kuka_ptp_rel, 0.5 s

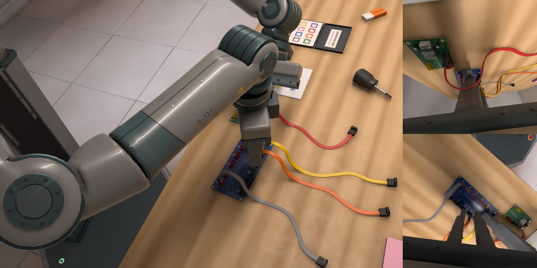R joints 49 15 -71 84 51 -91 42, 580 -35 42, 0 0 -100, -34 94 0, 22. L joints 33 24 -51 76 87 -63 -74, 569 11 27, -7 -76 -65, 99 -11 2, 0. Torso joints 886. Camera 694 -451 683, -29 55 -79, 95 28 -15

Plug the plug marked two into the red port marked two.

R: PTP_REL {A1 -0.28, A2 -0.30, A3 -0.15, A4 -1.01, A5 -0.32, A6 0.72, A7 -0.47}
